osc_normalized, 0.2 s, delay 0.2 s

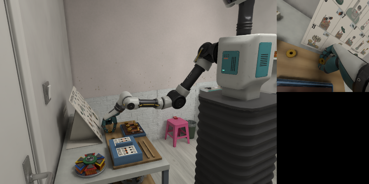R 560 -409 27, 1 0 -100, 91 -42 1, 21, tips 15 30 124, 24 65 125, 6 66 126, -10 40 67, -22 40 60. Base. Camera 832 555 493, -43 -88 -23, -90 44 -3

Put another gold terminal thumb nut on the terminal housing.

[-0.004, -0.003, 0.038, 0.000, 0.000, 0.000, 0.92, -0.003, 0.001, 0.004, -0.006, -0.006, -0.005, 0.000, 0.000, 0.000, 0.000, 0.000, -0.006, -0.001, 0.000, -0.006, 0.000, 0.000, 0.000]
